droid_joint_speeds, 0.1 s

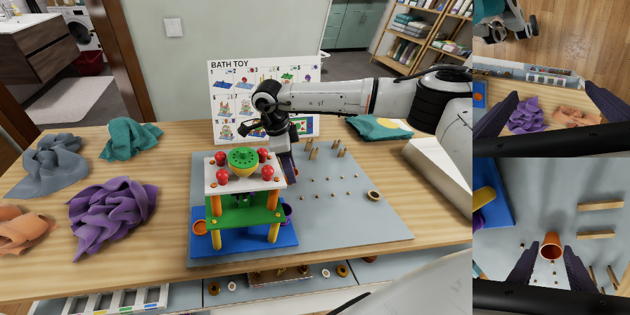R joints 89 45 -102 84 -97 98 -19, 473 -364 54, -19 -32 -93, 85 -53 1, 48. L joints 143 67 -104 110 -57 115 -132, 330 329 355, 0 0 -100, 0 100 0, 128. Torso joints 385. Base. Head -24 43. Camera 146 -34 519, 67 -30 -68, -41 -91 0

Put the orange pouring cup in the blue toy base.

[0.00, -0.01, -0.01, 0.00, -0.01, 0.00, 0.00, 0.77, 0.00, 0.00, 0.00, 0.00, 0.00, 0.00, 0.00, 0.00, 0.000, 0.000, 0.000, 0.00, 0.00, 0.00]
